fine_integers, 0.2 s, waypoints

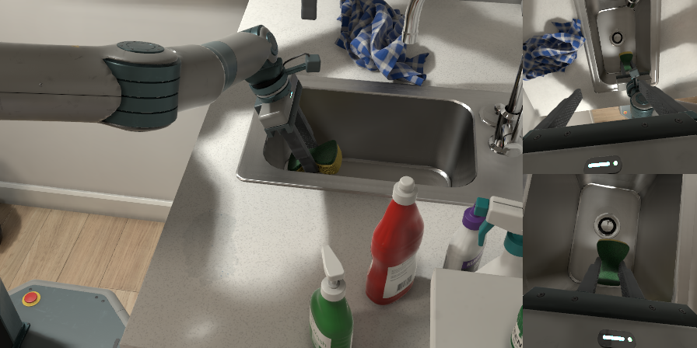R 648 224 112, 41 0 -91, 0 -100 0, 37. L 634 311 417, 0 0 -100, 0 -100 0, 128. Camera 752 -722 1001, -15 70 -70, 98 18 -3
64790,22425,11163,-30707,-12,-6577,3709,63449,31111,41709,31401,-1,-30,12800

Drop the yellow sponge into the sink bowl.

64774,22444,11163,-30702,-15,-6581,3500,63442,31148,41696,31408,0,-15,12800
